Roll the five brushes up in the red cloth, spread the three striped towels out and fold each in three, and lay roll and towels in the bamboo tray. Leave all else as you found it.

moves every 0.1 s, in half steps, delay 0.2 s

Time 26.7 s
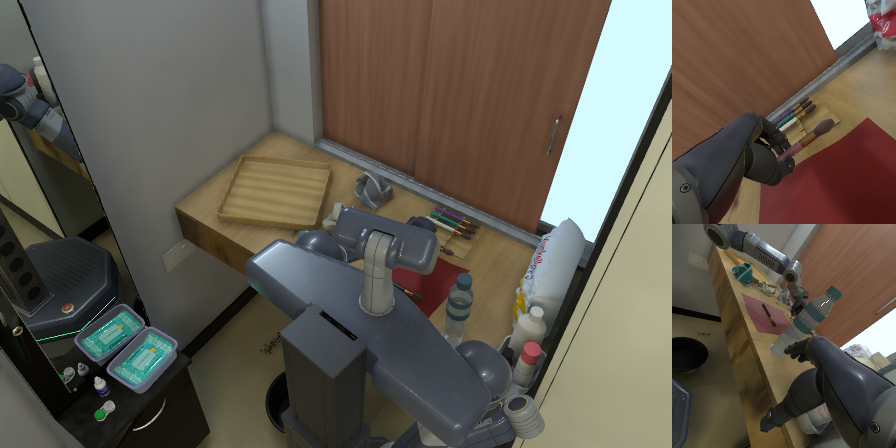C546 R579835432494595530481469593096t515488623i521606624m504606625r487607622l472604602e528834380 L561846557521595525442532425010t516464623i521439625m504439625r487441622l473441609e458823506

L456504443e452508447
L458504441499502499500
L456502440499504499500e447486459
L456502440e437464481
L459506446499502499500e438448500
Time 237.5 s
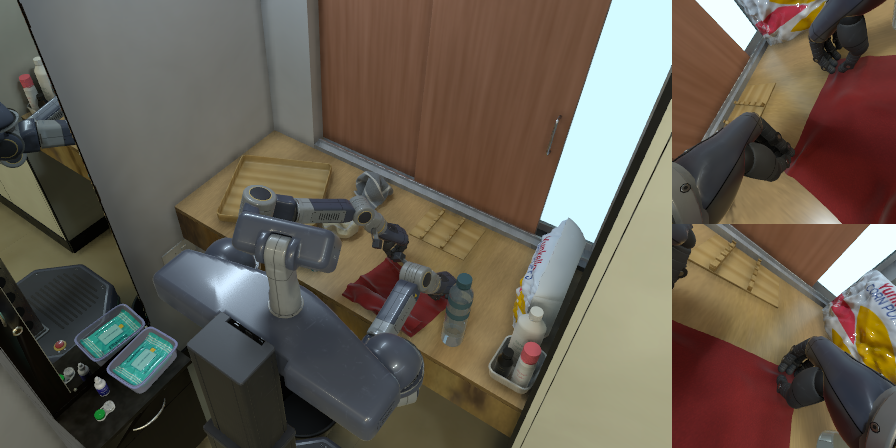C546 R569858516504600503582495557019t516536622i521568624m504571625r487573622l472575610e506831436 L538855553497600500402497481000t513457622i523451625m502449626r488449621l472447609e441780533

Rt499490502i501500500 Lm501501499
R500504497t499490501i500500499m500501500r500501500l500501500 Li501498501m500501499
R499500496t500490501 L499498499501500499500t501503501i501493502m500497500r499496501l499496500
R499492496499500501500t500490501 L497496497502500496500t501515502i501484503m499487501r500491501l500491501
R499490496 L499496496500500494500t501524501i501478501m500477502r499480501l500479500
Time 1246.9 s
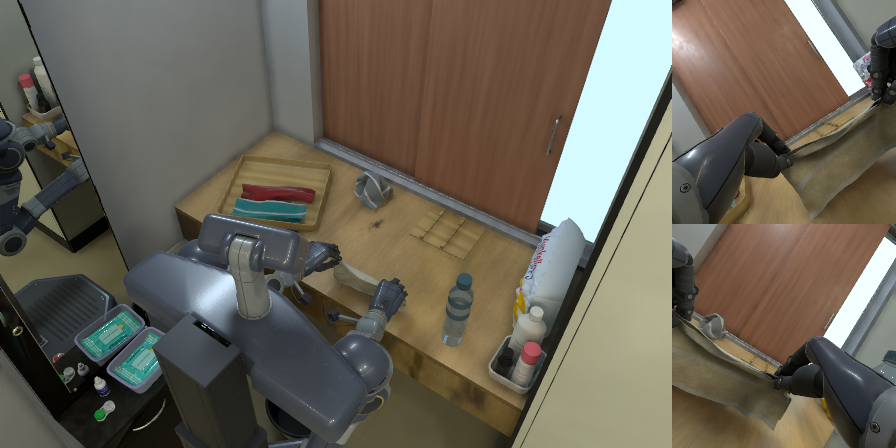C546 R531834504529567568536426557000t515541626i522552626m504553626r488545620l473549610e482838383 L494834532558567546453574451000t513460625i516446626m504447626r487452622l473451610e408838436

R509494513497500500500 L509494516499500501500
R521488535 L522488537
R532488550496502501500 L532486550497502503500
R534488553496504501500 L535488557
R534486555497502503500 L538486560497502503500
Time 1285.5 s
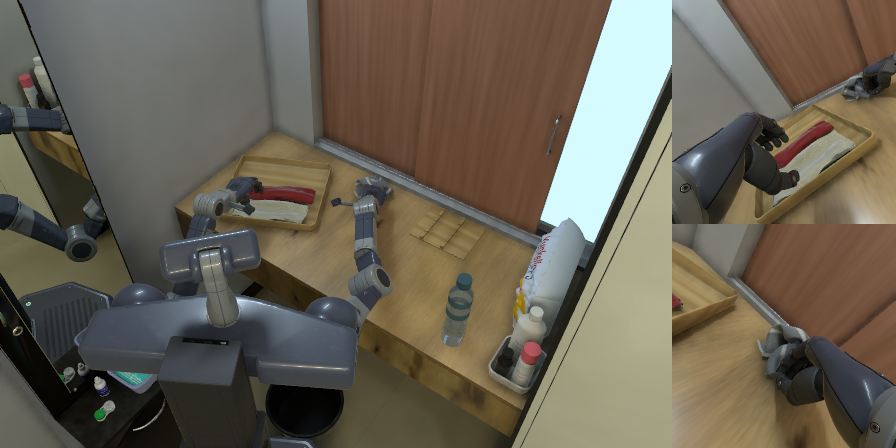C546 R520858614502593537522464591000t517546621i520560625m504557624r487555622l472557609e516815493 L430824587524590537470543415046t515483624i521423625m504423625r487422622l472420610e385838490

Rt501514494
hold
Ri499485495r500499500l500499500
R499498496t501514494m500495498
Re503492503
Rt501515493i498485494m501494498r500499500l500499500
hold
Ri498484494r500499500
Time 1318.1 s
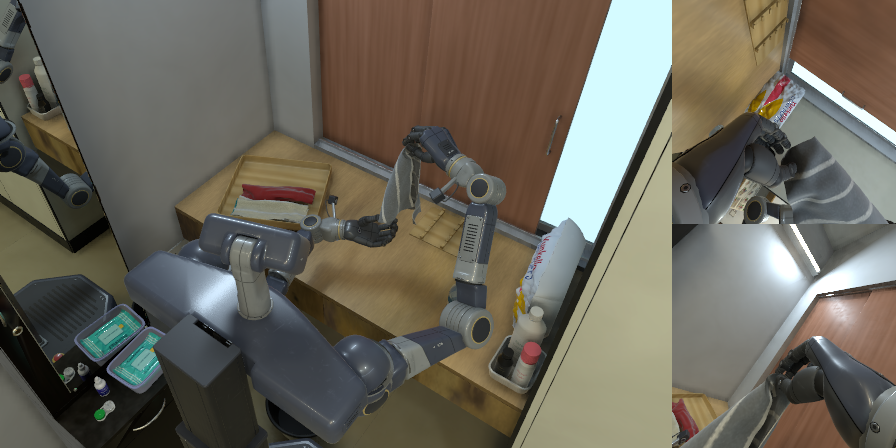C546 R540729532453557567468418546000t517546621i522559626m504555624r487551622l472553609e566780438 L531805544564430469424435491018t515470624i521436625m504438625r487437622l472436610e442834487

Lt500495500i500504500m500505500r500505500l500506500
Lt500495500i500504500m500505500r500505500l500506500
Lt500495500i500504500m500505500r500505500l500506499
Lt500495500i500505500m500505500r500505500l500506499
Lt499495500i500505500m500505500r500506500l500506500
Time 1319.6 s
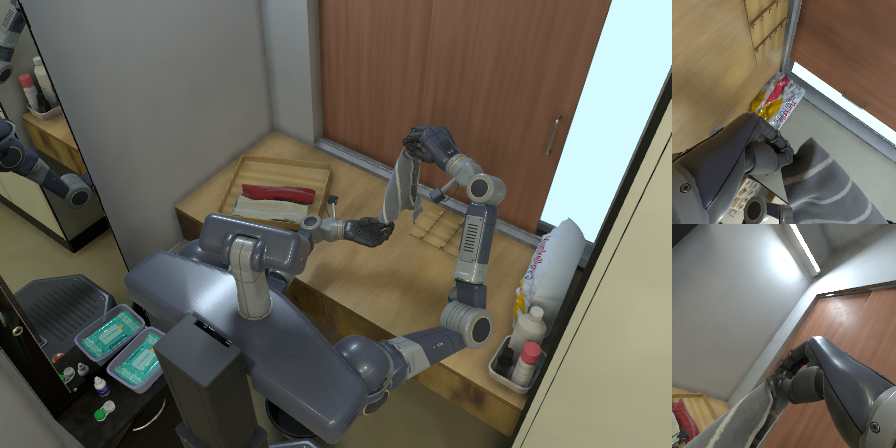C546 R540729532453557567468418546000t517546621i522559626m504555624r487551622l472553609e566780438 L531805544564430469424435491000t514455624i522449626m504450626r487453622l472451610e442834487

Lt503478489i494509495
Li494508496
hold
Lt504482491i497511495
hold
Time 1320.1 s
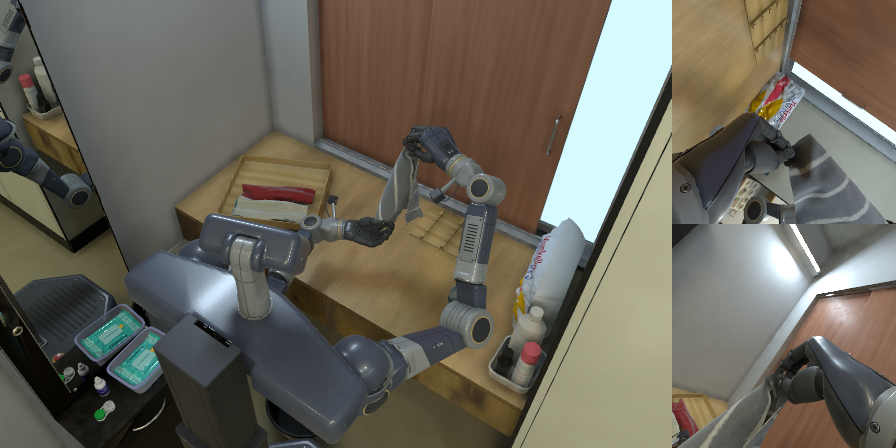C546 R540729532453557567468418546000t517546621i522559626m504555624r487551622l472553609e566780438 L531805544564430469424435491000t514449622i522451625m504450626r487453622l472451610e442834487

hold
hold
Lt505482491i500512495
hold
hold
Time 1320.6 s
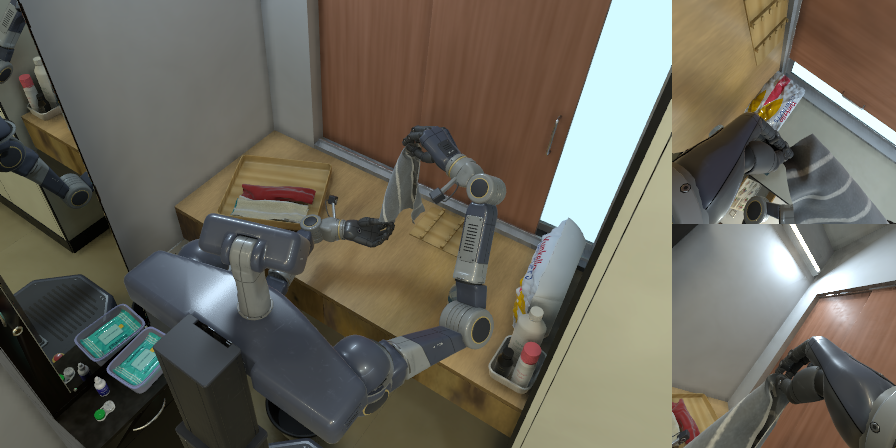C546 R540729532453557567468418546000t517546621i522559626m504555624r487551622l472553609e566780438 L531805544564430469424435491000t513449622i519451625m503450626r487453622l472451610e442834487

hold
hold
hold
hold
hold
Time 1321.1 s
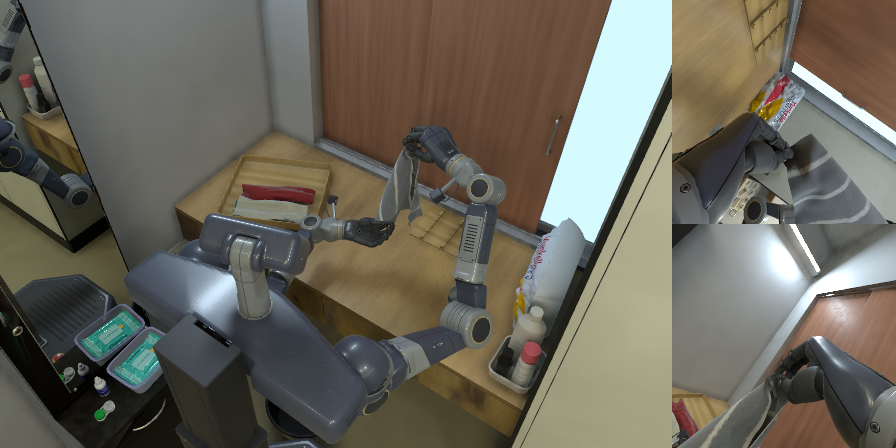C546 R540729532453557567468418546000t517546621i522559626m504555624r487551622l472553609e566780438 L531805544564430469424435491000t512448622i519451625m503449627r487453622l472451610e442834487

hold
hold
hold
hold
hold
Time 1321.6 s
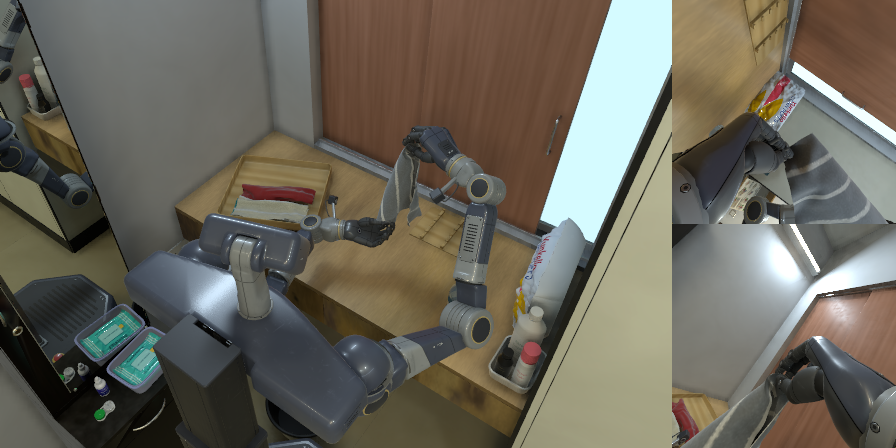C546 R540729532453557567468418546000t517546621i522559626m504555624r487551622l472553609e566780438 L531805544564430469424435491000t512448622i519451625m503447628r487453622l472451610e442834487

hold
hold
hold
hold
hold
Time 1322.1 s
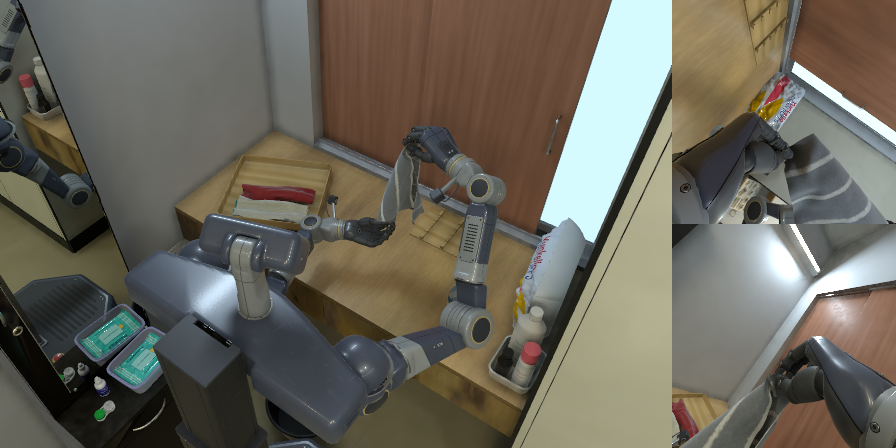C546 R540729532453557567468418546000t517546621i522559626m504555624r487551622l472553609e566780438 L531805544564430469424435491000t511448622i519451625m503447628r487453622l472451610e442834487

hold
hold
hold
hold
hold
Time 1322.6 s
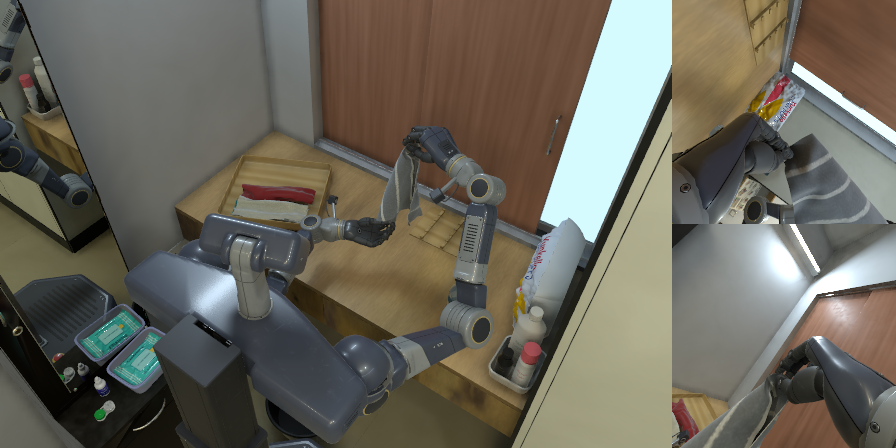C546 R540729532453557567468418546000t517546621i522559626m504555624r487551622l472553609e566780438 L531805544564430469424435491000t511448622i519451625m503447628r487453622l472451610e442834487

hold
hold
hold
hold
hold
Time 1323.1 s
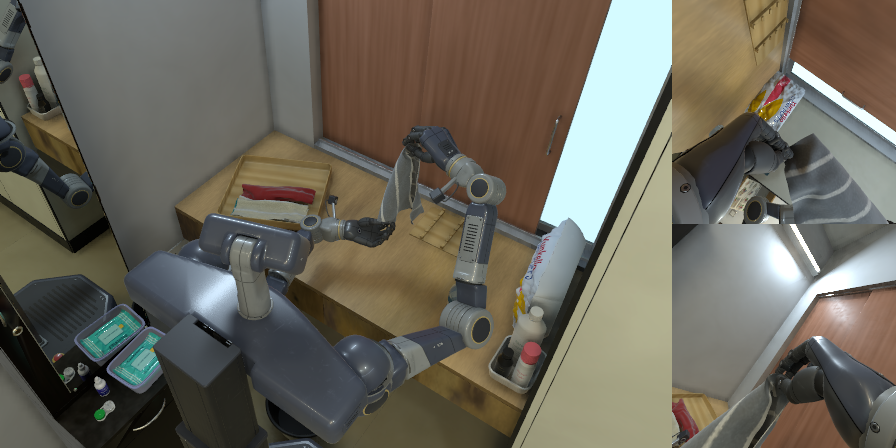C546 R540729532453557567468418546000t517546621i522559626m504555624r487551622l472553609e566780438 L531805544564430469424435491000t511448622i519451625m503447628r487453622l472451610e442834487

hold
hold
hold
hold
hold
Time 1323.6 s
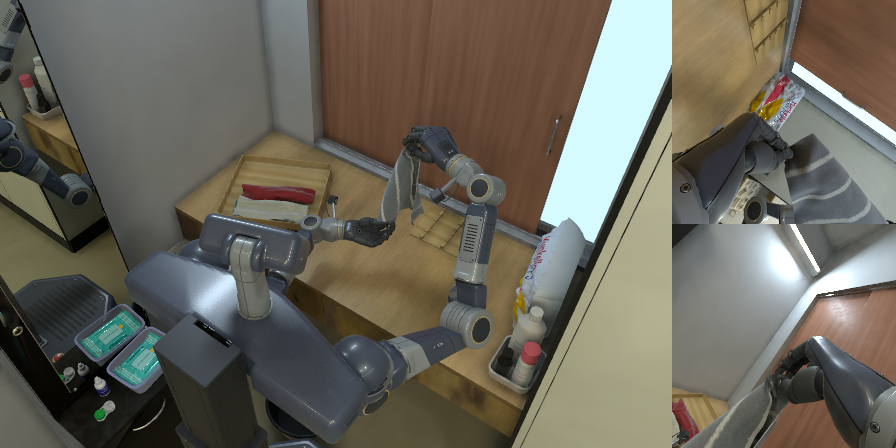C546 R540729532453557567468418546000t517546621i522559626m504555624r487551622l472553609e566780438 L531805544564430469424435491000t511448622i519451625m503447628r487453622l472451610e442834487

hold
hold
hold
hold
hold
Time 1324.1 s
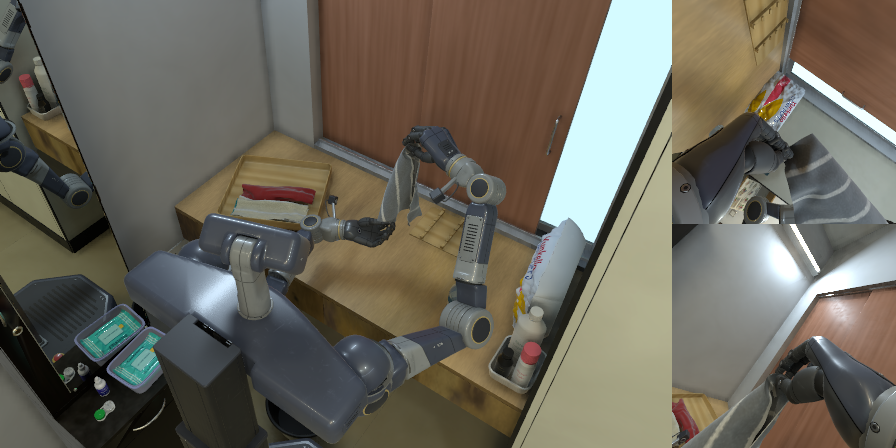C546 R540729532453557567468418546000t517546621i522559626m504555624r487551622l472553609e566780438 L531805544564430469424435491000t511448622i519451625m503447628r487453622l472451610e442834487

hold
hold
L494500500
L487502504
L483504508
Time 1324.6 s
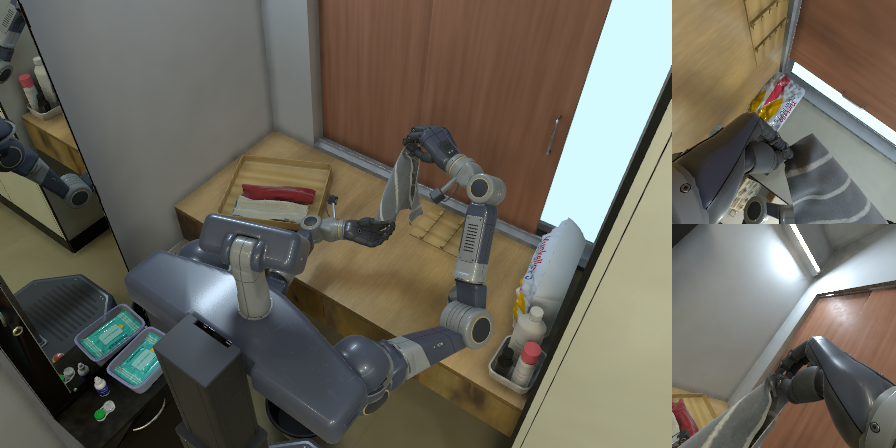C546 R540729532452557567468418546000t517546621i522559626m504555624r487551622l472553609e566780438 L531805544564430469424435491000t511448622i519451625m503447628r487453622l472451610e442834487

L480506507
L480504507
L480504507
L480504507
L481506509
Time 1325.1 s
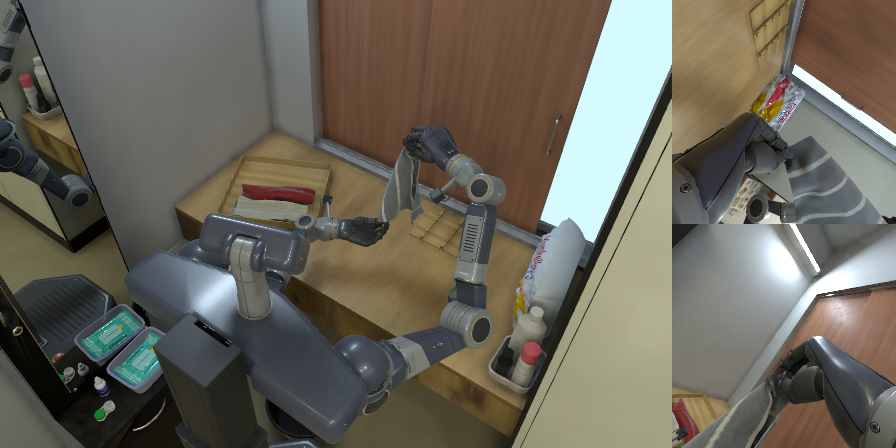C546 R540729532453557567468418546000t517546621i522559626m504555624r487551622l472553609e566780438 L526807546564430469424435491000t511448622i519451625m503447628r487453622l472451610e441834488

L484504506
L487502504
L491500502
hold
hold
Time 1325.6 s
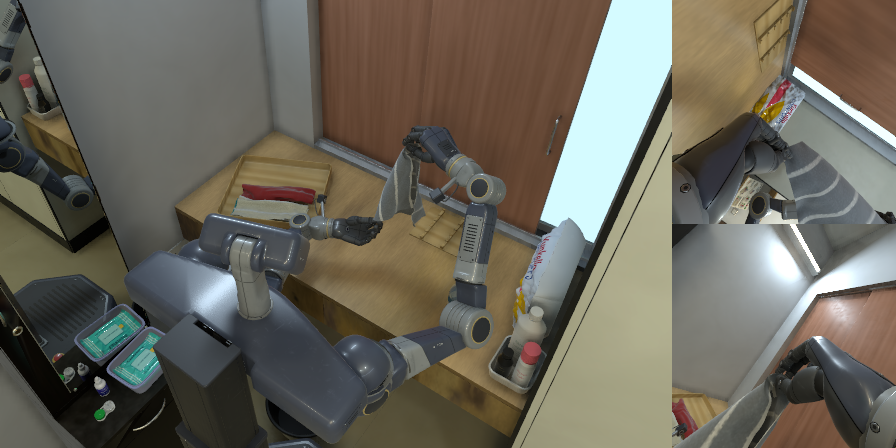C546 R540729532453557567468418546000t517546621i522559626m504555624r487551622l472553609e566780438 L522808549564430469424435491000t511448622i519451625m503447628r487453622l472451610e440834488

hold
hold
hold
hold
hold
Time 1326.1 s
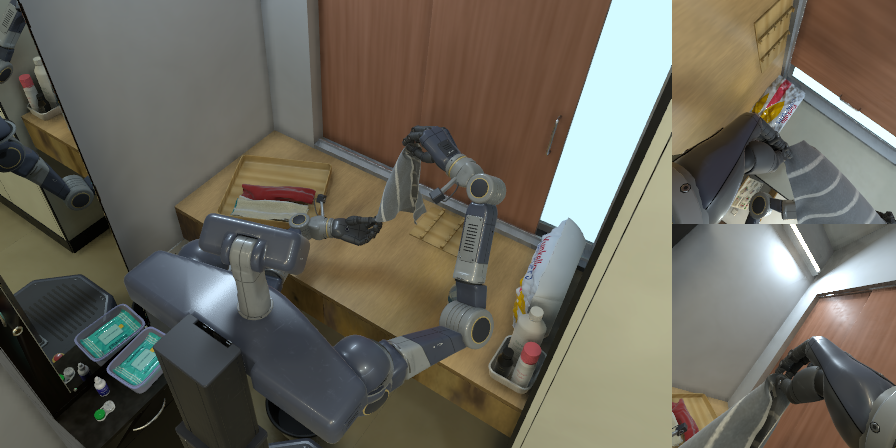C546 R540729532453557567468418546000t517546621i522559626m504555624r487551622l472553609e566780438 L522808549564430469424435491000t511448622i519451625m503447628r487453622l472451610e440834489

hold
hold
hold
hold
hold
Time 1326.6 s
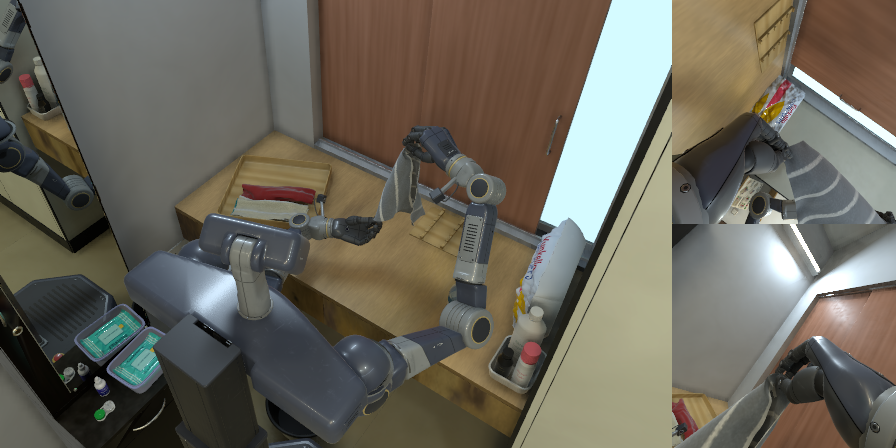C546 R540729532453557567468418546000t517546621i522559626m504555624r487551622l472553609e566780438 L522808549564430469424435491000t511448622i519451625m503447628r487453622l472451610e440834489

hold
hold
hold
hold
hold
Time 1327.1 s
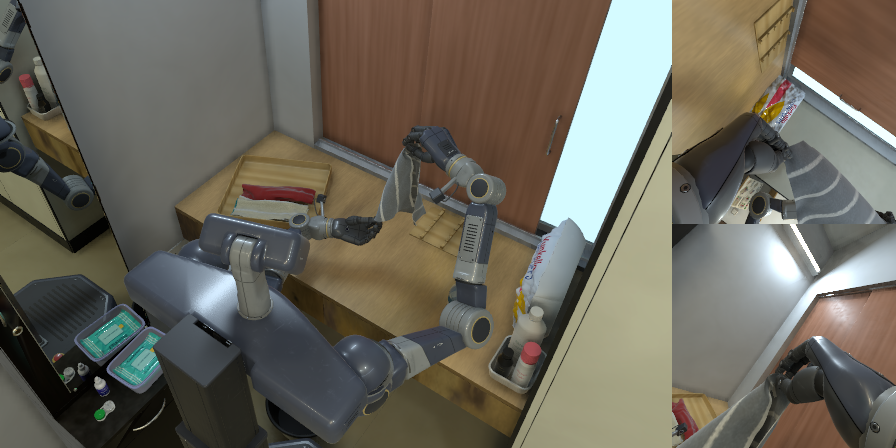C546 R540729532453557567468418546000t517546621i522559626m504555624r487551622l472553609e566780438 L522808549564430469424435491000t511448622i519451625m503447628r487453622l472451610e440834489

hold
hold
hold
hold
hold
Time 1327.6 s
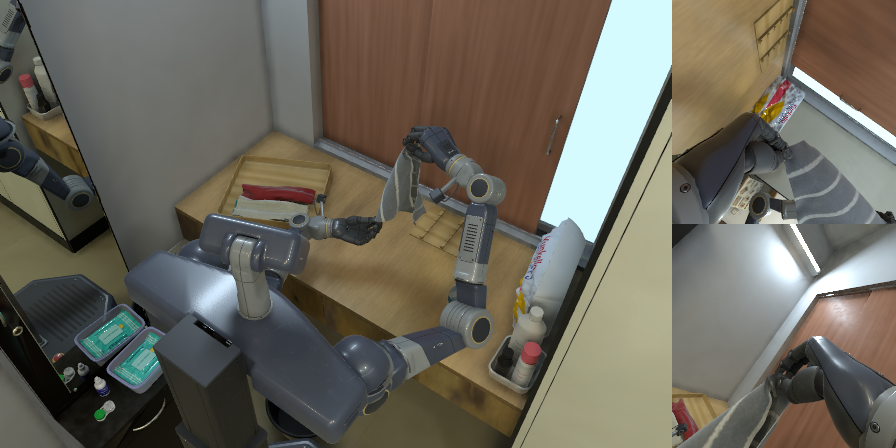C546 R540729532453557567468418546000t517546621i522559626m504555624r487551622l472553609e566780438 L522808549564430469424435491000t511448622i519451625m503447628r487453622l472451610e440834489

hold
hold
hold
hold
hold
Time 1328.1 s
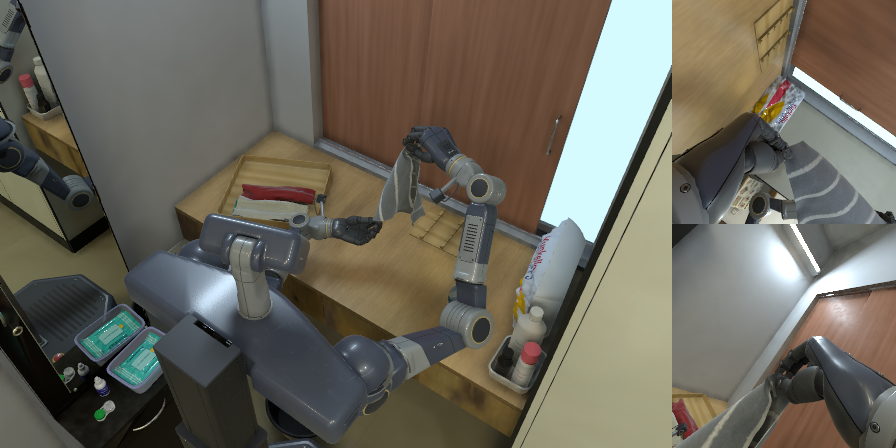C546 R540729532453557567468418546000t517546621i522559626m504555624r487551622l472553609e566780438 L522808549564430469424435491000t511448622i519451625m503447628r487453622l472451610e440834489

hold
hold
hold
hold
hold
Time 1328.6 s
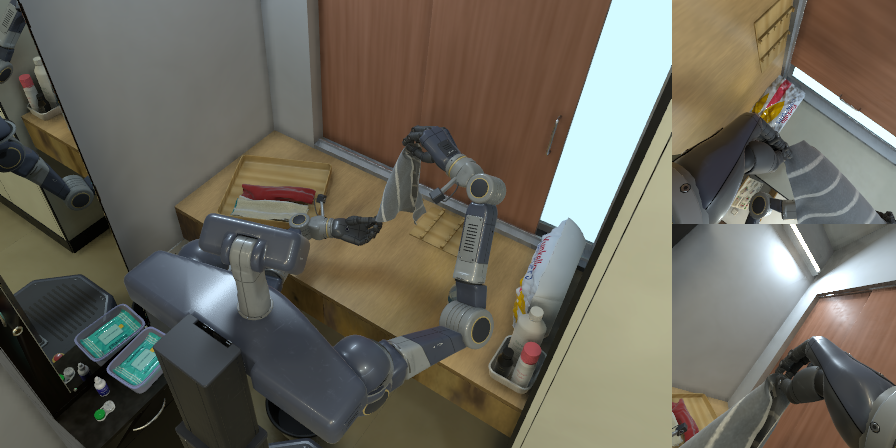C546 R540729532453557567468418546000t517546621i522559626m504555624r487551622l472553609e566780438 L522808549564430469424435491000t511448622i519451625m503447628r487453622l472451610e440834489

hold
hold
hold
hold
hold
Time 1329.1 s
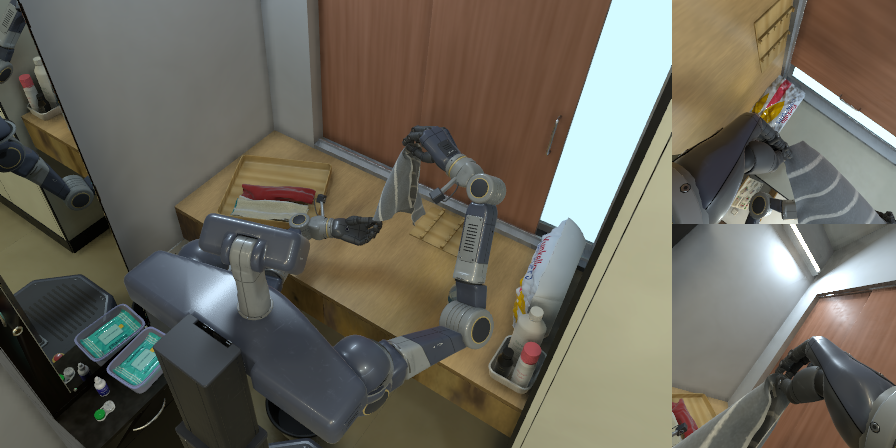C546 R540729532453557567468418546000t517546621i522559626m504555624r487551622l472553609e566780438 L522808549564430469424435491000t511448622i519451625m503447628r487453622l472451610e440834489

hold
hold
hold
hold
hold
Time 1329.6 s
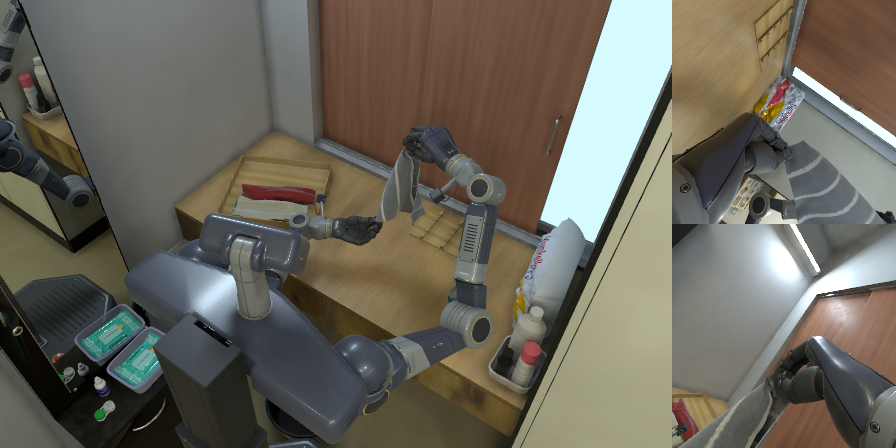C546 R540729532453557567468418546000t517546621i522559626m504555624r487551622l472553609e566780438 L522808549564430469424435491000t511448622i519451625m503447628r487453622l472451610e440834489

hold
hold
hold
R493504493499502499500 L490500501504496502500
R488510487497504500500e509506486 L481500503508492503500
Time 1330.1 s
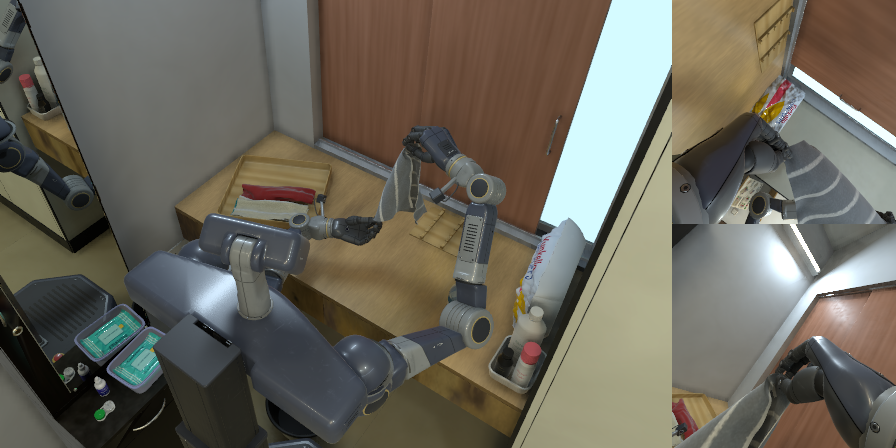C546 R540729532453557567468418546000t517546621i522559626m504555624r487551622l472553609e566780438 L522808549564430469424435491000t511448622i519451625m503447628r487453622l472451610e440834489

R485512484496506498500 L477500505511492503500
R485514484496506498500 L477500505514492504500
R485516484496506498500 L478502506513490505500
R487516482496506498500 L477500507513490505500
R483516481496506498500 L477498507514490504500
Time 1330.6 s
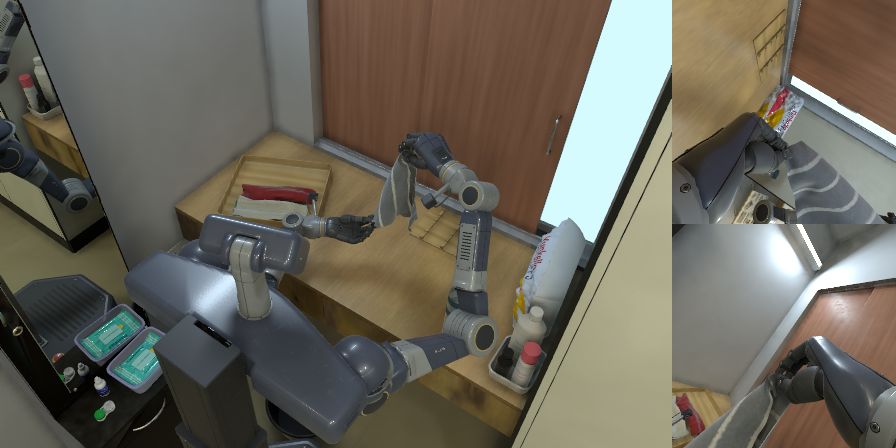C546 R537733529456559568469419550000t517546621i522559626m504555624r487551622l472553609e568782434 L517809550568435467427434480000t511448621i519452625m503446629r487453622l472451610e438835487

R483518481494506500500 L476500506514490504500
R484518479494506500500 L473500506514488504500
R483518478496506498500 L474498507514488504500
R483520478496508498500 L473498509515488505500
R483522481496508498500 L473498509515488505500
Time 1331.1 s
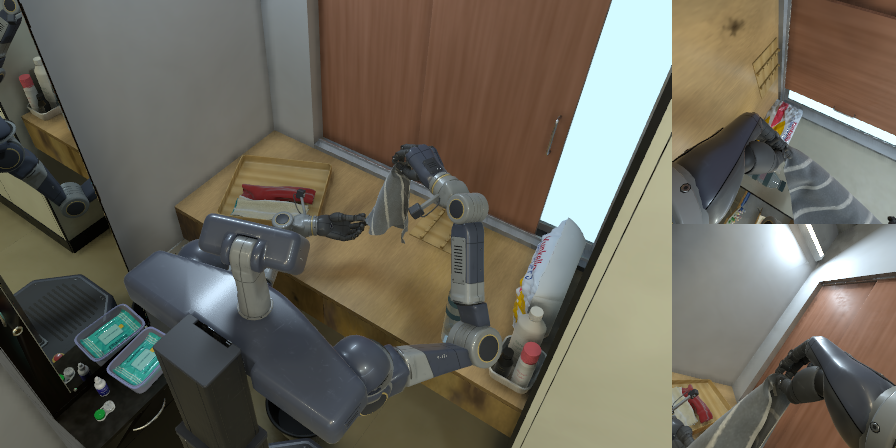C546 R533738524461563567471422556000t517546621i522559626m504555624r487551622l472553609e570786429 L511809553574442466433435464000t511448621i519452624m503444629r487453622l472451610e435837485

R481522479496506498500e510506475 L473496509515488505500
R480522478493506498500e510506475 L473496509515488505500
R483524478493508498500 L471496507515488505500
R483526478493508498500 L471496507515488505500
R481524476496508498500 L471496510517488506500
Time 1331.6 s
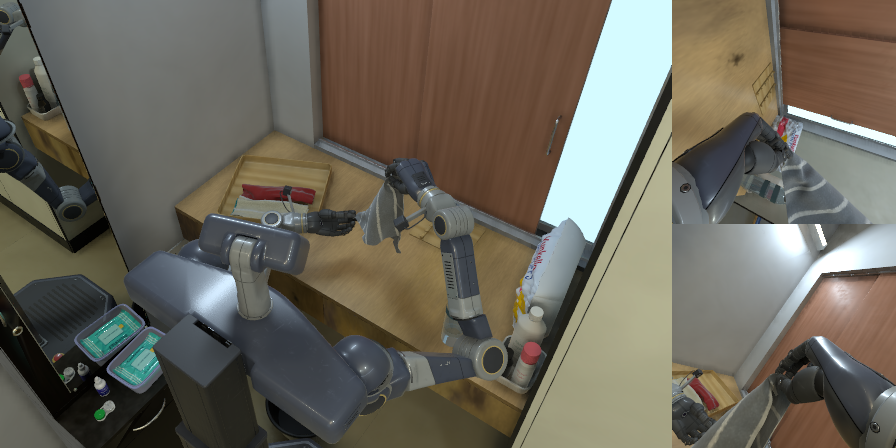C546 R528746519467567567475426562000t517546621i522559626m504555624r487551622l472553609e572789421 L503809556581452468442439446000t510448621i519452624m503444629r487453622l472451610e432838482

R480526478496508498500 L471494510517488506500
R480526478493508498500 L471494510515486505500
R480528475493508498500 L470494508517486504500
R480528475493508498500 L470494508518488505500
R479530476493508498500 L471492507517488506500
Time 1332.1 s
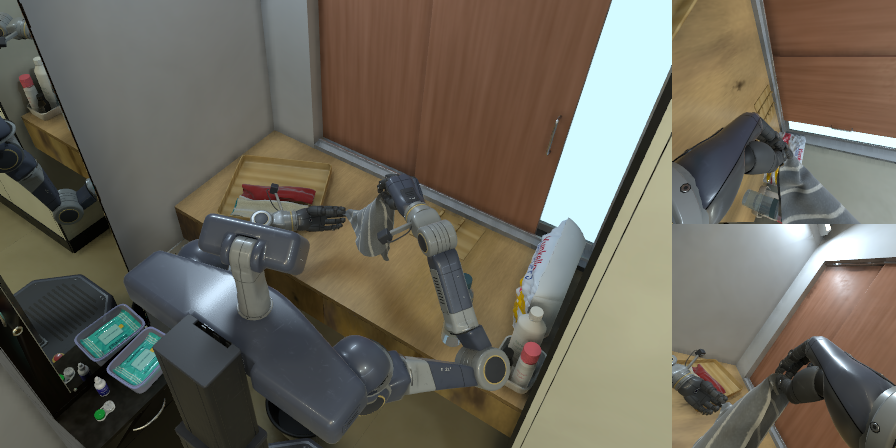C546 R523753513473571565479430568000t517546621i522559626m504555624r487551622l472553609e573792417 L495809559588461471453446430000t510448621i519452624m503444629r487453622l472451610e430839480

R480530478496508498500 L471492507517486506500
R480530478496508498500e502508485 L471492507518486505500
R478532479493508498500 L473490509517490506500
R478532479493508498500 L473488509518494511500
R478532479493508498500 L471488507519494512500
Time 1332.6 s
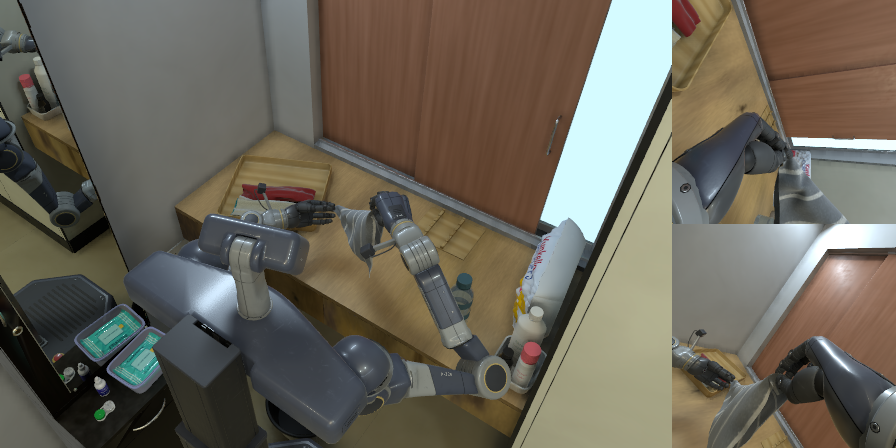C546 R518762507480575563484434573000t517546621i522559626m504555624r487551622l472553609e573794413 L488807562593471476465456417000t510448621i519453624m504444629r487453622l472451610e429840478

R477532480494508497500 L471488507519494509500
R477532480494508497500 L474488504519496509500
R477532480493508498500 L474488504518496511500
R477532483493508498500 L474488504518494511500
R477532483494508497500 L474490502518494511500
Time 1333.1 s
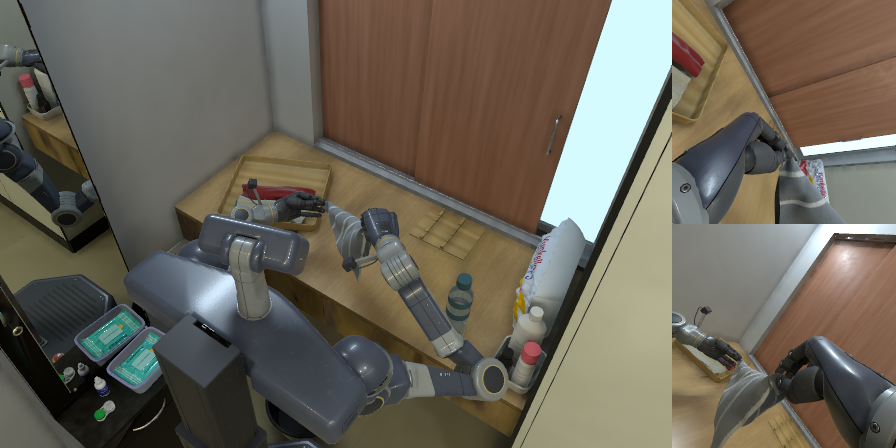C546 R513772502486579560489438578000t517546621i522559626m504555624r487551622l472553609e572797414 L481805564596486477474468409000t510448621i519453624m503444629r487453622l472451610e428839481

R478532485496508498500 L476490500518494511500
R478530485494508500500 L477488502518496511500
R477530486493508498500 L477488502518496511500
R477530486494508497500e495500518 L476488500517494509500
R478528488496508498500e492500518 L479490498517494509500
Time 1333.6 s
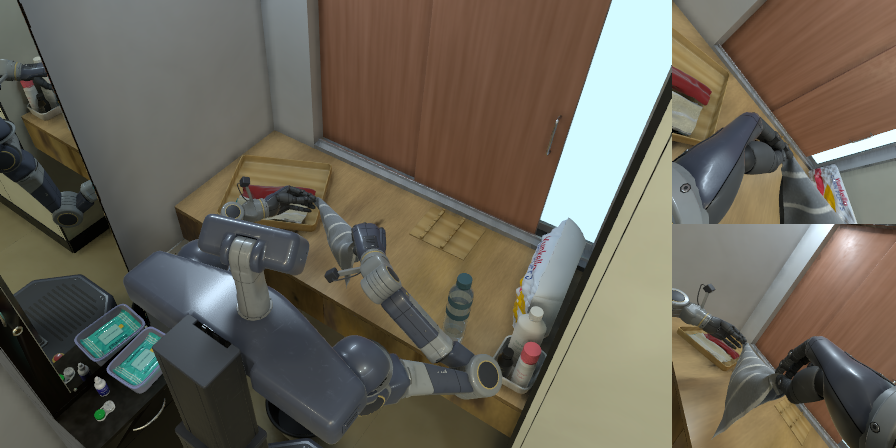C546 R507780498491581557494442581000t517546621i522559626m504555624r487551622l472553609e570799416 L475803565598499480480481404000t510448621i519453624m503443629r487453622l472451610e427839482

R478528488496508498500 L479492498517496509500
R478528488493508498500 L479492498517496509500
R479526489493506498500 L479490498517496509500
R479524489496506498500 L482492498517496509500
R479524489496508498500 L482492498514494509500
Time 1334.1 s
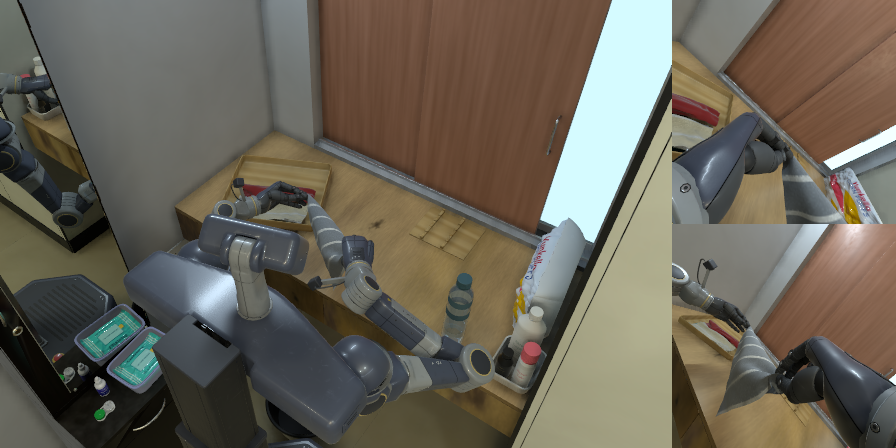C546 R501789495497585553500447585000t517546621i522559626m504555624r487551622l472553609e567800423 L468801565598512486487496401000t510447621i519453624m504443630r487453622l472451610e426839482

R479524492496508498500 L482492495514494509500
R479524492496506498500 L482492495515496508500
R482522492496506498500 L483494496514496506500
R483520491496506498500 L486496496512496508500
R483518491496506498500e489496524 L486494496512498508500
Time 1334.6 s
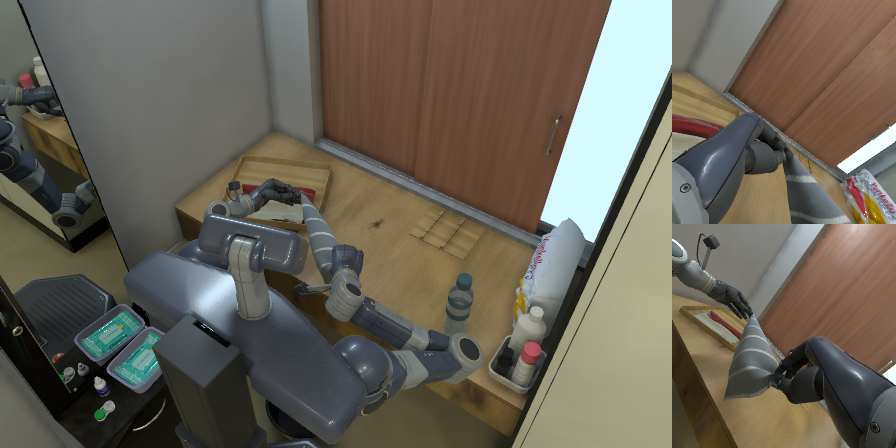C546 R496796493501587550505450587000t517546621i522559626m504555624r487551622l472553609e562802431 L464800565598521493491509401000t510447621i519454624m504443630r487453622l472451610e425839481

R485516492496506498500 L487494495511498506500
R490508495 L492496497507498505500
L497500497
R500500497
hold
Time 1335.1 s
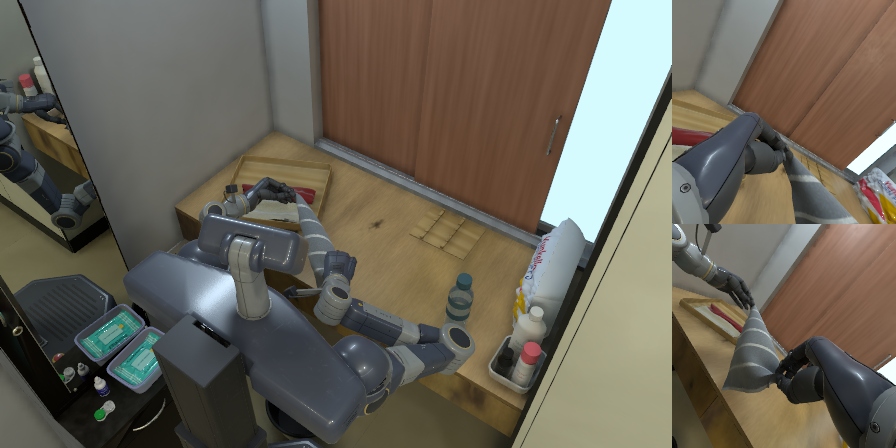C546 R493799492504588547507453588000t517546621i522559626m504555624r487551622l472553609e559801435 L461800565596527497492516402000t510447621i519454624m504443630r487453622l472451610e424839481

hold
hold
R500500497 L500498497
hold
L502498496
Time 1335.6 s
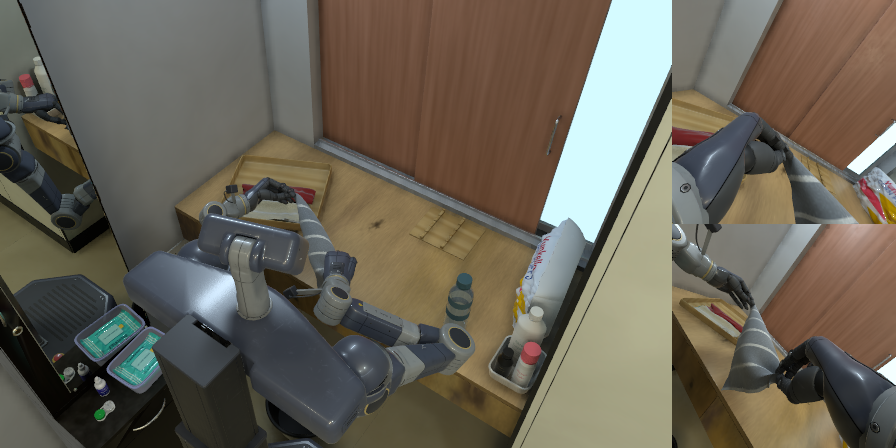C546 R493800492504588547507453588000t517546621i522559626m504555624r487551622l472553609e559801435 L461800565596527497492516402000t510447621i519454624m504443630r487453622l472451610e424839481

hold
L500498497
hold
hold
hold
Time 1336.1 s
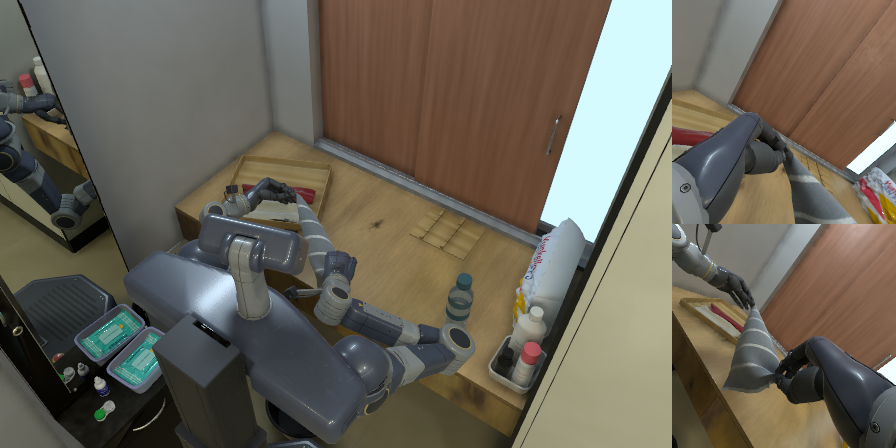C546 R493800492504588547507453588000t517546621i522559626m504555624r487551622l472553609e559801435 L461800565596527497492516402000t510447621i519454624m504443630r487453622l472451610e424839481

hold
hold
R500516497 L504514499500500503500
R501532499500502500500 L508528500501500507500
R503536497501504501500 L510534502501500507500
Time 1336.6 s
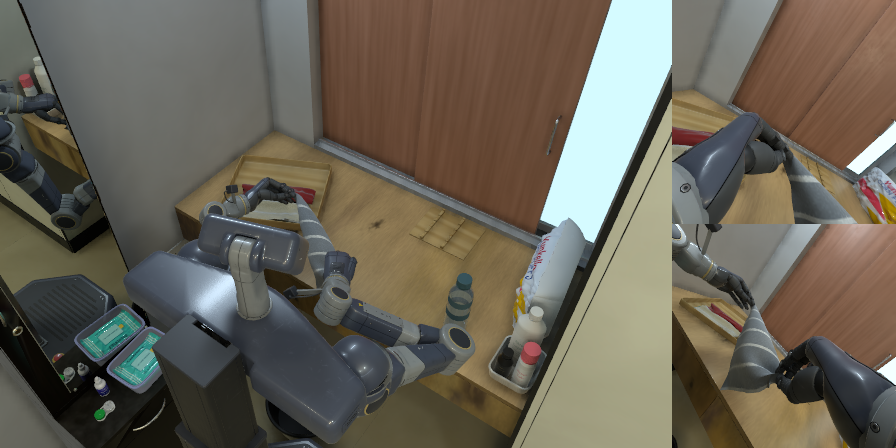C546 R493801492504588547507453588000t517546621i522559626m504555624r487551622l472553609e559802434 L461801565596527497492516402000t510447621i519454624m504443630r487453622l472451610e424839481

R503536497 L508534500501500507500
R501536499500502500500 L510534502501500507500
R504534499500504500500e505510479 L514534504501500507500
R508532500 L520532504500500508500
R513532502501504499500 L524528505500498508500
